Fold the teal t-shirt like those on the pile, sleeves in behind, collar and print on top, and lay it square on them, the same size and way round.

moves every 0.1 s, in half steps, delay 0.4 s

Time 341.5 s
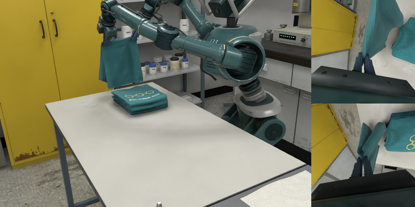C522 R467577650450585514544539419007e530530709 L437577634477582553539558428008e506560564

R516510472 L515510474
R515512471498500499500 L516512472
R515516471e497490479 L516516472498502499500e503506456
R516518470 L517520471
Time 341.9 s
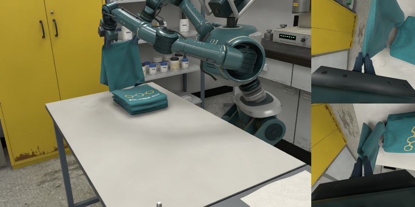C522 R468580647450586513544538419007e529530708 L439580632477582553539558428008e505562558

R518520469 L520520467498500499500
R520524467 L518524466
R519526465 L518528466
R519526465 L521528466498500499500
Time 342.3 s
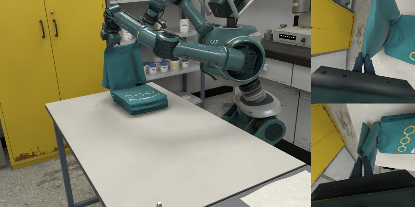C522 R472583640451586513544537419007e527528704 L442583626477582553539557428008e505564548

R518526466 L520526467
R517526468 L518526469
R517528468 L517528468498502499500
R516528470 L517528468e511512466
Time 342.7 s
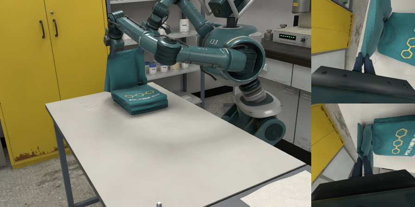C522 R476588633451586513544537419007e525527698 L446588618477582552540557428008e506568538

R517528471 L518528469e516508462
R518528469 L518528469
R517528468e494494459 L518528469498500499500
R517528468 L517528468
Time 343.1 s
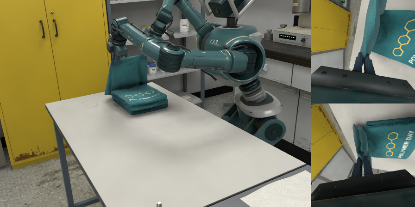C522 R480594626451586513544537419007e523526690 L450594611478583551539556427008e508572528

R518528469499500502500 L517530468
R517528468 L518530469498500499500
R517528468 L518528469
R518528466500500500500 L518528469
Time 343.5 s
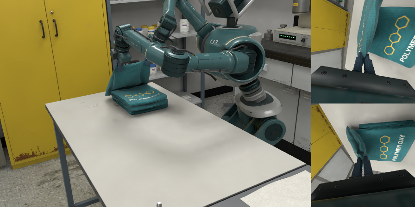C522 R484601619451586513544537419007e521525682 L454601604478583551540555427008e512575520

R518530466 L520530467499500497500
R518530466502500501500 L519530465
R518528466 L518528466498502499500
R518526466 L518528469
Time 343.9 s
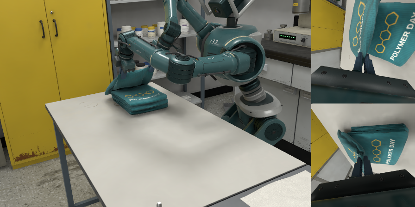C522 R488607612450586513544538419007e519526673 L458607597478584550540555426008e516578513

R516526470500500500500 L517526471498500499500
R516524472 L517524471
R516520472502500501500 L516522472
R515518474 L515520474
